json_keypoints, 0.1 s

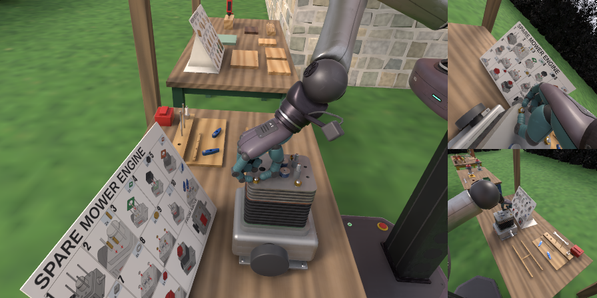R 602 323 214, 0 0 -100, 96 26 0, 6, tips 17 32 106, 18 62 108, 7 43 74, -10 40 66, -21 39 60. Base. Camera 649 786 628, 4 -81 -59, -100 -6 3
{"arm": {"points": [601.6, 323.6, 333.7, 589.0, 319.8, 213.8, 614.2, 326.8, 213.7], "thumb": [17.0, 31.8, 106.5], "index": [18.0, 62.3, 107.9], "middle": [6.6, 43.5, 74.1], "ring": [-9.7, 40.4, 65.9], "little": [-21.2, 38.6, 59.8]}, "base": [0.0, 0.0, 0.000]}

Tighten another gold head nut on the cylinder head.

{"arm": {"points": [601.8, 323.9, 333.8, 592.2, 321.0, 213.8, 611.4, 326.3, 213.8], "thumb": [17.0, 35.3, 106.5], "index": [18.0, 57.4, 107.9], "middle": [6.6, 43.5, 74.2], "ring": [-9.7, 40.0, 65.5], "little": [-21.0, 38.6, 59.9]}, "base": [0.2, 0.0, 0.000]}
